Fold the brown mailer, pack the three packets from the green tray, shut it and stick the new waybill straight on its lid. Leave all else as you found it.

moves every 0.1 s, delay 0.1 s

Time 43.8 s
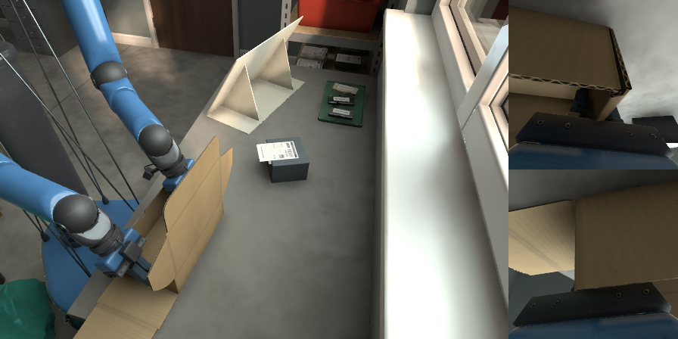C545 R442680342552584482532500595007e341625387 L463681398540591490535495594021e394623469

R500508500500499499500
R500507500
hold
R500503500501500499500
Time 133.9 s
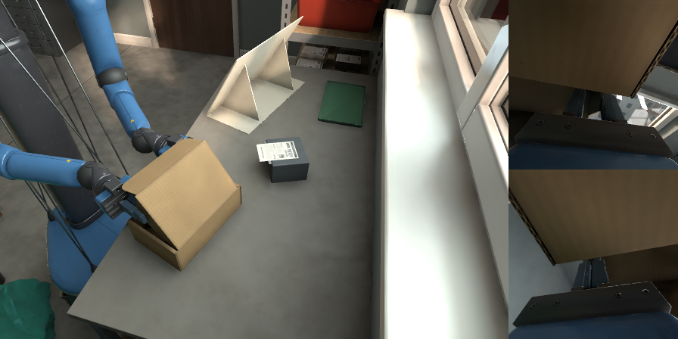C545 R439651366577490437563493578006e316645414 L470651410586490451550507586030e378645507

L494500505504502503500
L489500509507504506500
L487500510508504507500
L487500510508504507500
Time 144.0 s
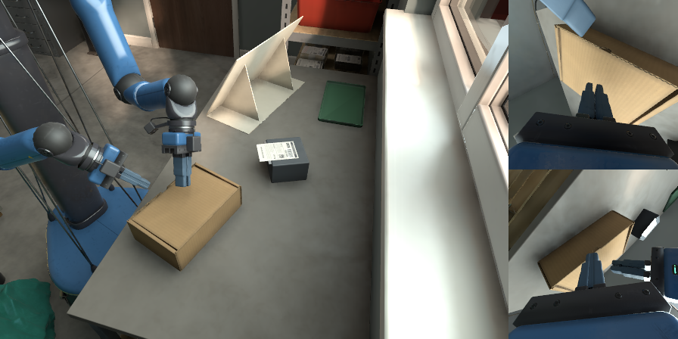C545 R431658396572569506547445570000e316645415 L455655394501580439543554572006e402640481

R503496486502499500500 L509497505494482499504
R503496486 L509499507495483499500
R503496486501500500500 L510499508495483499500
R504496486502499501500 L512499509494483499500
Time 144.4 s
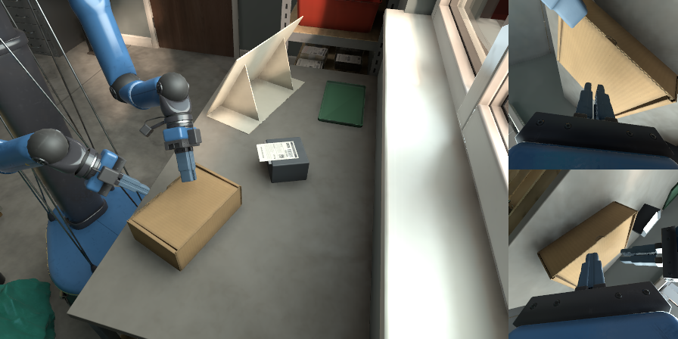C545 R432657389572569508546444569000e321645413 L459654396519574436524560576010e396642486

R503497486 L513500510494483499503
R503497486501499500500 L513501511495483499500
R503496486501499500500 L513500512495483499500
R503496486502500501500 L514500512494483499500
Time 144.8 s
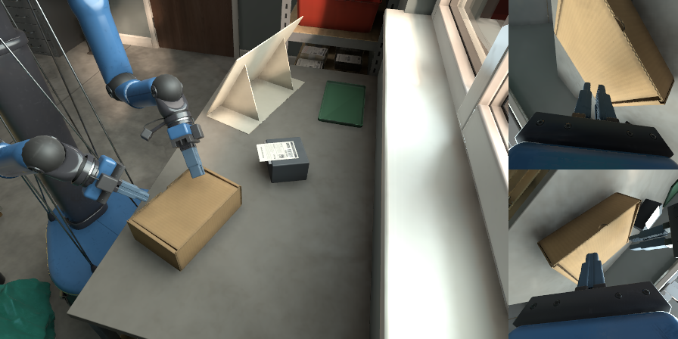C545 R434655382571569511545443568000e327645409 L465654402539568438502567574013e390644492

R503496486502500501500 L514500512494483499504
R504496486501499500500 L513500513495483499500
R503497486501499500500 L513501513495483500500
R503496486502499500500 L513501513495482500500
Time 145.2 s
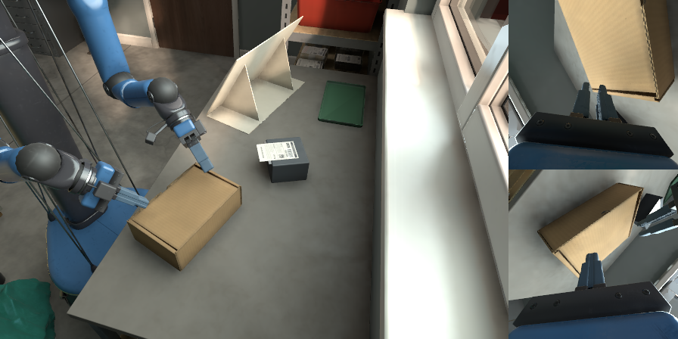C545 R436653376570570514545441567000e332644406 L471654407555562445484573566017e387644495

R503496486 L513500514495482499503
R503496486501499500500 L513500514495483499500
R503497486502499501500 L513501514495483499500
R503496486 L513501513495483499500
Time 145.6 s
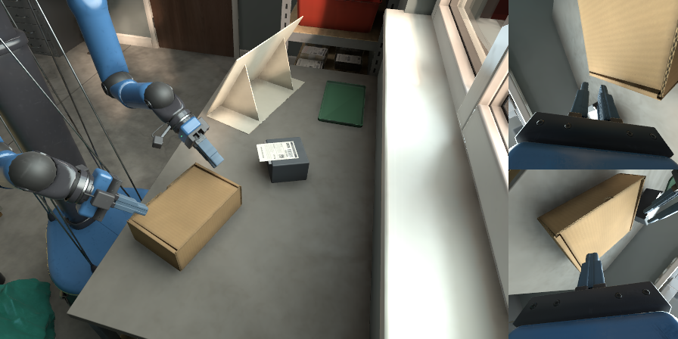C545 R437652370570569516544440567000e335643403 L477654413568558455470578555020e386644496

R503496486501500500500 L513501513494483499503
R503496486502499500500 L512500514494483499500
R503497486 L512500515495483499500
R504496485501499500500 L512500514495482499500
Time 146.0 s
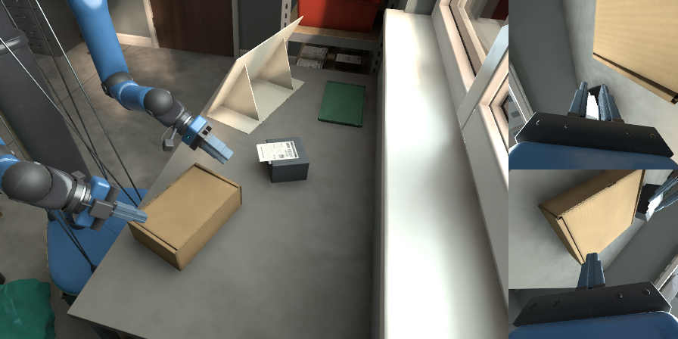C545 R438650363569569519544438565000e341641397 L483655420580553472458583537023e387644495

R503496486 L512501514495482499504
R503496486502500501500 L512501514495483499500
R503496486502499501500 L511501515495483500500
R503496486 L511500515494483500500
